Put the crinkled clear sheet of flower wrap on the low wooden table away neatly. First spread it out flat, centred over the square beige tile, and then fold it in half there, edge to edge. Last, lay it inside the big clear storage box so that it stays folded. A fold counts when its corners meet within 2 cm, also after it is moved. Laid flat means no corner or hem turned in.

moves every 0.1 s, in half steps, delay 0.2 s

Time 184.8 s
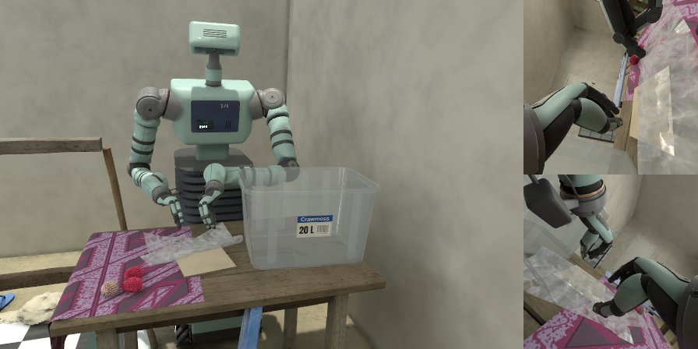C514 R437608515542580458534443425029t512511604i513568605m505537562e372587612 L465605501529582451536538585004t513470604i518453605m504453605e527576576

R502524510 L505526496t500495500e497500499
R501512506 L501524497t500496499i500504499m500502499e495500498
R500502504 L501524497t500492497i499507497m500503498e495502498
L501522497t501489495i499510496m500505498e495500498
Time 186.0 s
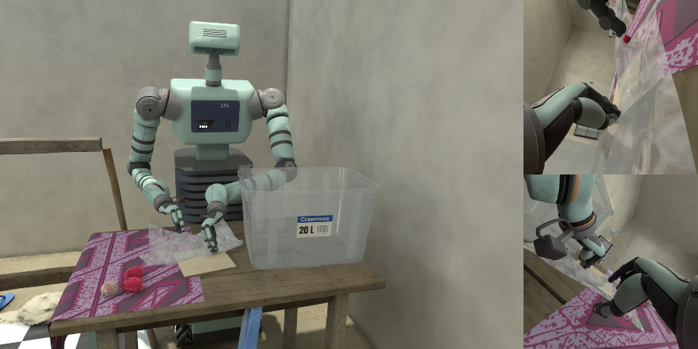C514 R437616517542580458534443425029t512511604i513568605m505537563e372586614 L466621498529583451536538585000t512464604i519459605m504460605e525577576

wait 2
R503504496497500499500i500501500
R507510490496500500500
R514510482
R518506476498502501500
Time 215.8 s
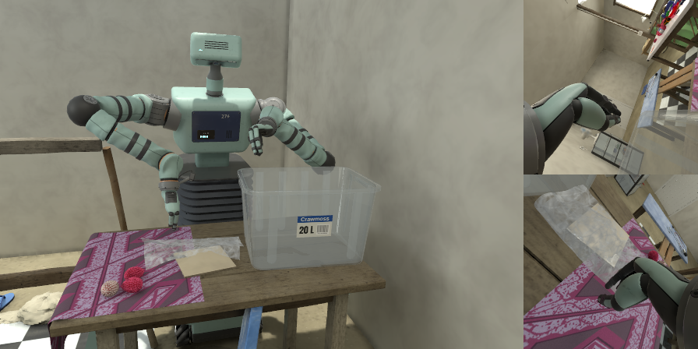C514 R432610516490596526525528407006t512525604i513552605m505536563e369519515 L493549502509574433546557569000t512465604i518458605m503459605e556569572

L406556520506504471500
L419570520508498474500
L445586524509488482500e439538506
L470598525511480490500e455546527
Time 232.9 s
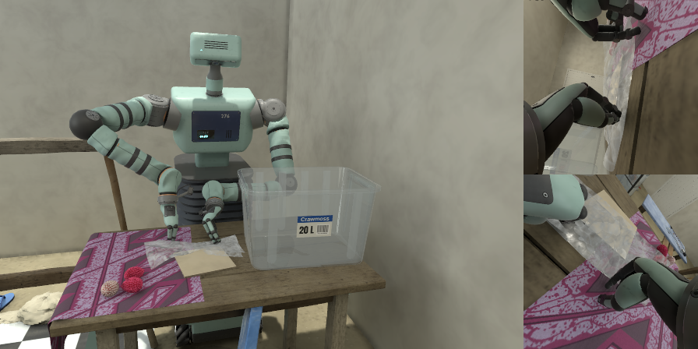C514 R430623517491597521525522406006t512525604i513552605m505536563e370529514 L466623517539580454532535588000t511462604i519460605m503461605e526593585

R520474500502502495500
R530476497503502492500e516486492
R537486494503502492500
R537498494502502495500
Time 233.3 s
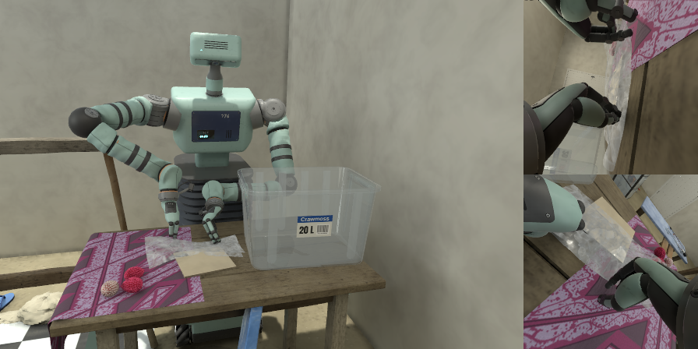C514 R433618517495597522525522406006t512525604i513553605m505536563e371526514 L466623517539580454532535588000t511462604i519460605m503461605e526593585

R527510496500502496500
R513518499
R504520500
R501518502
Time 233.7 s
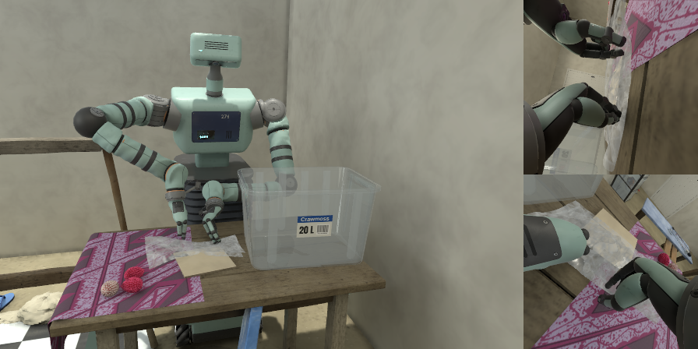C514 R439620516499597523525522406006t512525604i513553605m505536563e375529512 L466623517539580454532535588000t511462604i519460605m503461605e526593585

R501510502
hold
hold
Ri499501501
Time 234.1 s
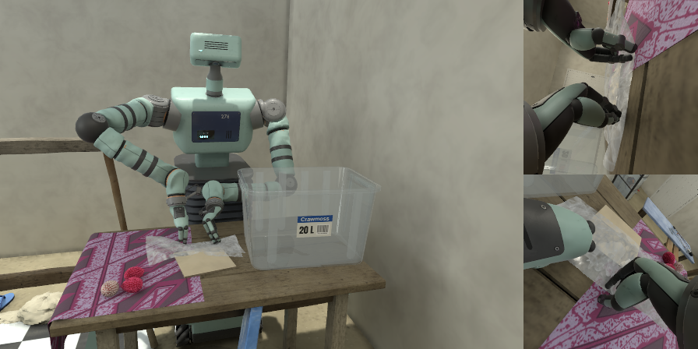C514 R440623516499597522525522406006t512525604i513552605m505536563e375531513 L466623517539580454532535588000t511462604i519460605m503461605e526593585

hold
hold
hold
Ri499502501
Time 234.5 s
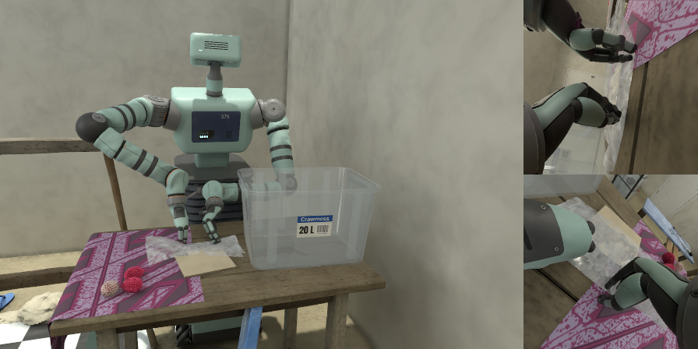C514 R440623515499597522525522406006t512525604i513552605m505536563e375531513 L466623517539580454532535588000t511462604i519460605m503461605e526593585

hold
Ri499503501
hold
hold
hold
Ri499504500
hold
hold
hold
Ri499504501
hold
hold
Ri499504501
hold
hold
Ri499505501
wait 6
Ri499505502
hold
hold
Ri499506501
hold
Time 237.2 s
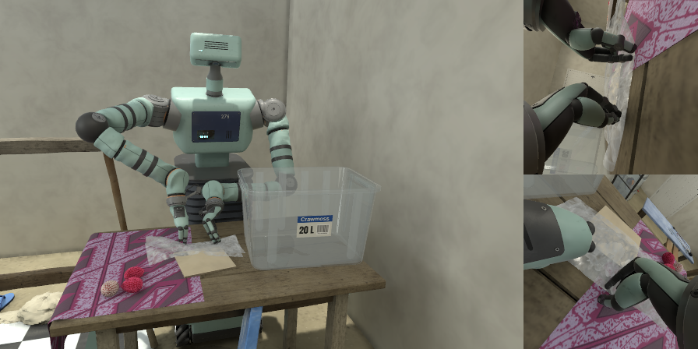C514 R440623516499597522525522406006t512525604i513552606m505536563e375531513 L466623517539580454532535588000t511462604i519460605m503461605e526593585

hold
hold
hold
hold
Ri499507500
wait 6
Ri499506502
hold
hold
hold
hold
R494502501501498502500
R488502499
R483502497500500504500i499506501
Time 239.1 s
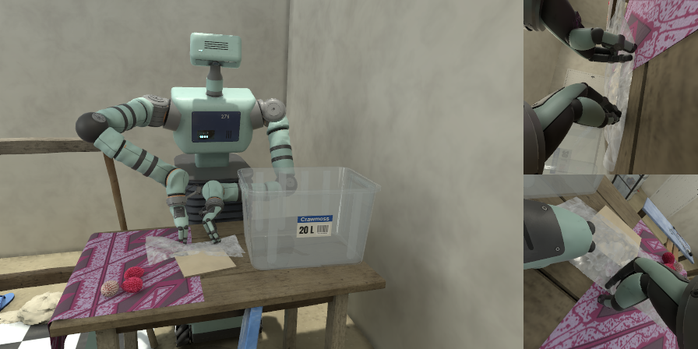C514 R440623516499597522525522406006t512525604i513552605m505536563e375531513 L466623517539580454532535588000t511462604i519460605m503461605e526593585

R480502496499500507500
R478502495499500507500
R478502495499500507500
R478502495499498507500
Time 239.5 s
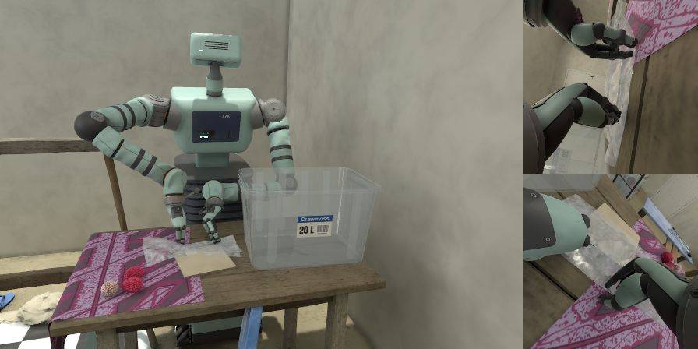C514 R437623515496598522526522406007t512525604i513553606m505536563e373530513 L466623518538580454532535588000t511462604i519460605m503461605e526593585

R478502495499498507500
R479502497499500507500
R479502497499500507500i498504500e498492501
R478502495e498492501
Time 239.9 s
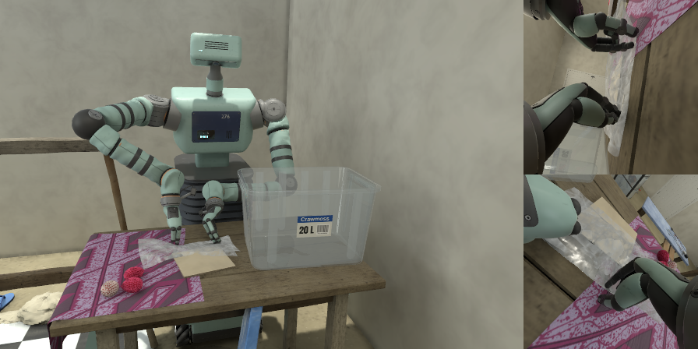C514 R433622513492598521526522406007t512525604i513554606m505536563e372529514 L466623517538580454532535588000t511462604i519460605m503461605e526593585

R478502495498500505500
R479502497499500507500
R478500495499500507500i498504501
R480500494499498507500i498504501
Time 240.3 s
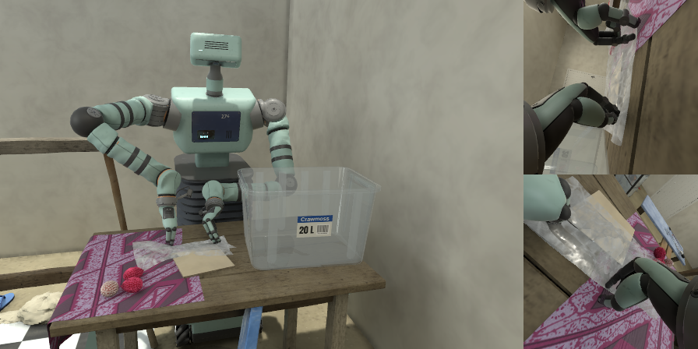C514 R429623512489597519526522406007t512525604i513553605m505536563e371527514 L466623517538580454532535588000t512461604i519460605m503461605e526593585

R483502497
R488502499i498504501 L500500500
hold
hold
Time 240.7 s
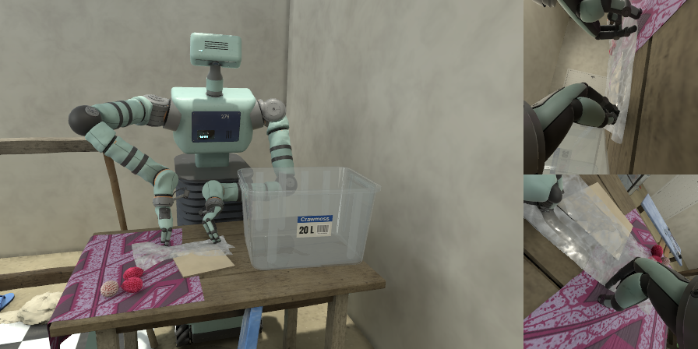C514 R425623511485597519526522406006t512525604i513553605m505536563e369526514 L466623517538580454532535588000t512461604i519460605m503461605e526593585

Ri498504501
hold
hold
hold
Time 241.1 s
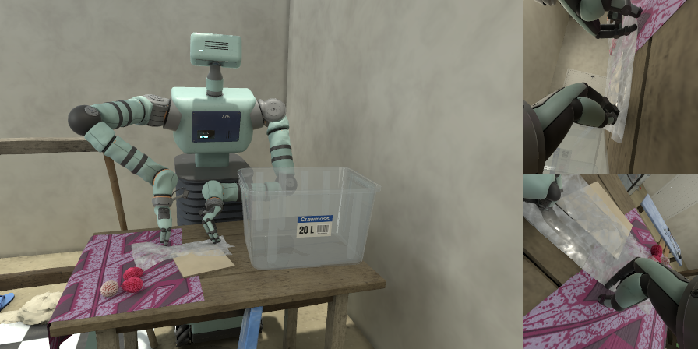C514 R425623511485597519526522406006t512525604i513553605m505536563e369526514 L465623517538580454532535588000t512462604i519460605m503461605e526593585

hold
hold
hold
hold
hold
hold
hold
hold
hold
Ri498505501
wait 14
Ri498505500
hold
hold
hold
R496500502
Ri498505501
hold
hold
hold
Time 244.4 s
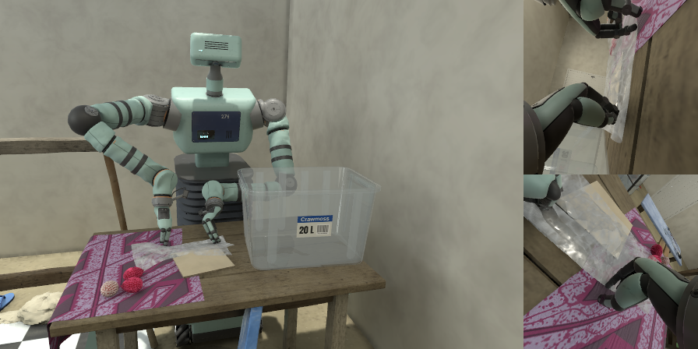C514 R425623511485597519526522406007t512525604i513553605m505536563e369526515 L465623517538580454532535588000t512461604i519460605m503461605e526593585

hold
Ri498504501
hold
hold
Ri498504501
hold
hold
Ri498504501
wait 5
L503490501
L504478503
R503502505 L504466505
R506502508500502500500 L505458506
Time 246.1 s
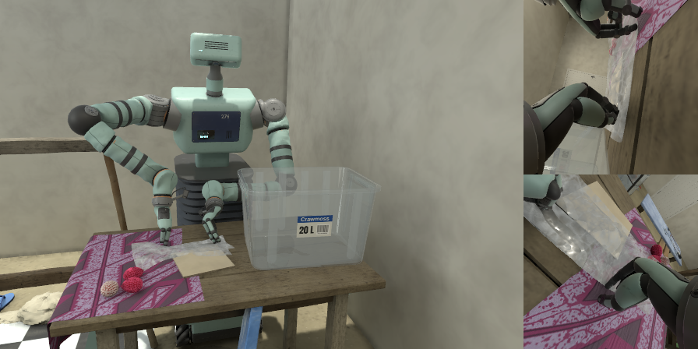C514 R425623511485597519526522406006t512525604i513552605m505536563e369526515 L466622517539580454532535588000t511462604i519460605m503461605e526593585

R510502513501502497500i499504501 L511452510
R516502515503500496500i499504501 L516452515e512496503
R516502515503500496500 L515460513
R516502515503502496500 L511472508t501502501i498498501m501498500
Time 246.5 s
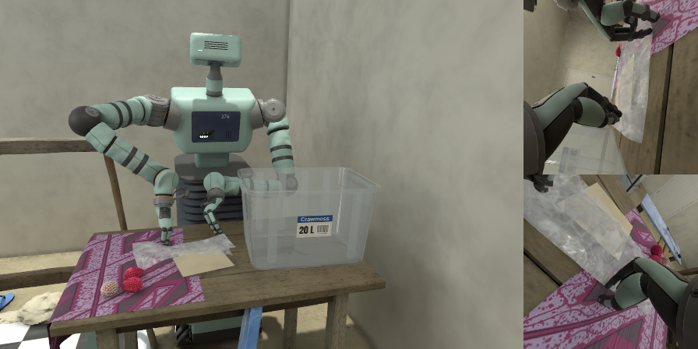C514 R427622512487597519525522406007t512525604i513553606m505536563e370527514 L467613519538580455532535588000t511461604i519460605m503461605e528593586

R516504515503502496500i499503500
R516504515i499502500 L501494502t501501500i499499500m500498500
R516504515501500497500
R512502512503500496500 L501498502
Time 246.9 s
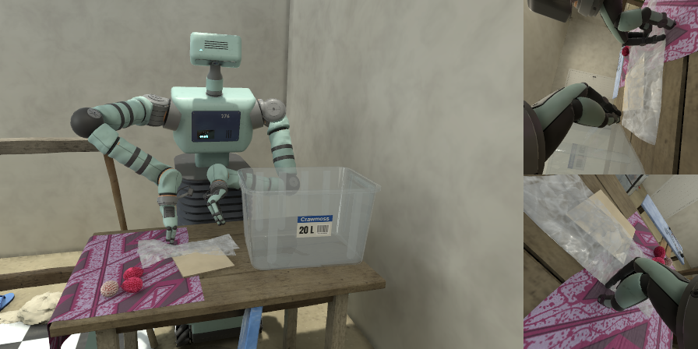C514 R430622514489597520525522406007t512525604i513554606m505536563e372528514 L469609521538580454532535588000t512464605i518457606m503459606e529593587

R507502510i499502500 Lt501498499m500501499
Li501500500
hold
hold
